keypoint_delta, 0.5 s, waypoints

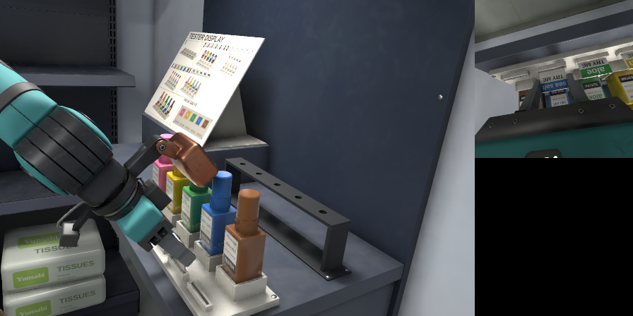R -64 314 507, 57 74 35, -52 0 85, 49. Camera 1165, 3 31 95, 100 -9 0

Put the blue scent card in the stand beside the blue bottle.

R500511500495500508505501491
